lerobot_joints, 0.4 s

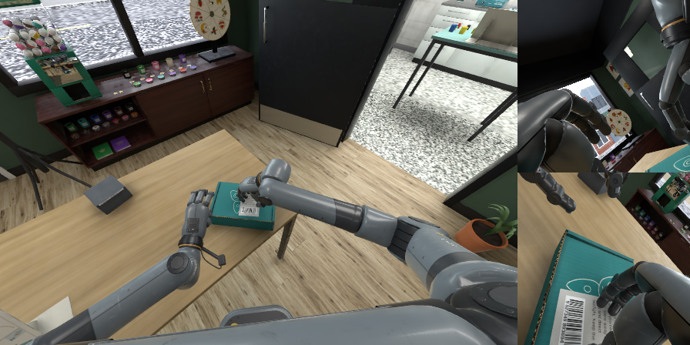R joints 31 35 -57 103 40 -56 8, 512 -15 98, -5 -7 -100, 58 81 -9, 45, tips 17 16 123, 26 77 125, 6 78 124, -15 78 121. L joints -7 50 -47 128 110 49 -81, 472 126 170, 80 -10 -59, -59 6 -81, 45, tips 17 -16 124, 26 -77 125, 6 -77 125, -15 -78 121. Torso joints 786. Base. Head -6 50. Camera 126 -7 735, 63 -6 -77, -10 -100 0
{"right_j1.pos": 30.9, "right_j2.pos": 35.4, "right_j3.pos": -57.2, "right_j4.pos": 102.5, "right_j5.pos": 40.3, "right_j6.pos": -56.3, "right_j7.pos": 8.3, "right_grip.pos": 47, "right_thumb_x.pos": 16.9, "right_thumb_y.pos": 15.8, "right_thumb_z.pos": 123.4, "right_index_x.pos": 26.3, "right_index_y.pos": 77.2, "right_index_z.pos": 124.7, "right_middle_x.pos": 5.6, "right_middle_y.pos": 77.8, "right_middle_z.pos": 124.2, "right_ring_x.pos": -15.3, "right_ring_y.pos": 77.6, "right_ring_z.pos": 120.8, "left_j1.pos": -7.1, "left_j2.pos": 49.9, "left_j3.pos": -46.9, "left_j4.pos": 128.1, "left_j5.pos": 109.8, "left_j6.pos": 49.4, "left_j7.pos": -80.6, "left_grip.pos": 46, "left_thumb_x.pos": 16.9, "left_thumb_y.pos": -16.1, "left_thumb_z.pos": 123.8, "left_index_x.pos": 26.3, "left_index_y.pos": -77.0, "left_index_z.pos": 125.1, "left_middle_x.pos": 5.6, "left_middle_y.pos": -77.4, "left_middle_z.pos": 124.9, "left_ring_x.pos": -15.4, "left_ring_y.pos": -78.1, "left_ring_z.pos": 121.4, "t1.pos": 785.5, "forward.pos": 0.0, "left.pos": 0.0, "turn_left.pos": 0.0, "pan.pos": -5.6, "tilt.pos": 50.4}

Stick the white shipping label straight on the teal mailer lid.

{"right_j1.pos": 28.7, "right_j2.pos": 36.9, "right_j3.pos": -57.5, "right_j4.pos": 108.0, "right_j5.pos": 37.8, "right_j6.pos": -58.7, "right_j7.pos": 11.2, "right_grip.pos": 47, "right_thumb_x.pos": 17.0, "right_thumb_y.pos": 15.7, "right_thumb_z.pos": 123.4, "right_index_x.pos": 26.3, "right_index_y.pos": 77.8, "right_index_z.pos": 124.8, "right_middle_x.pos": 5.6, "right_middle_y.pos": 77.8, "right_middle_z.pos": 124.2, "right_ring_x.pos": -15.3, "right_ring_y.pos": 77.8, "right_ring_z.pos": 120.8, "left_j1.pos": -5.2, "left_j2.pos": 67.9, "left_j3.pos": -40.1, "left_j4.pos": 124.5, "left_j5.pos": 102.5, "left_j6.pos": 32.9, "left_j7.pos": -52.9, "left_grip.pos": 46, "left_thumb_x.pos": 17.0, "left_thumb_y.pos": -16.6, "left_thumb_z.pos": 123.7, "left_index_x.pos": 26.0, "left_index_y.pos": -76.7, "left_index_z.pos": 125.1, "left_middle_x.pos": 5.6, "left_middle_y.pos": -76.7, "left_middle_z.pos": 124.8, "left_ring_x.pos": -15.7, "left_ring_y.pos": -78.2, "left_ring_z.pos": 121.4, "t1.pos": 785.0, "forward.pos": 0.0, "left.pos": 0.0, "turn_left.pos": 0.0, "pan.pos": -5.6, "tilt.pos": 50.4}
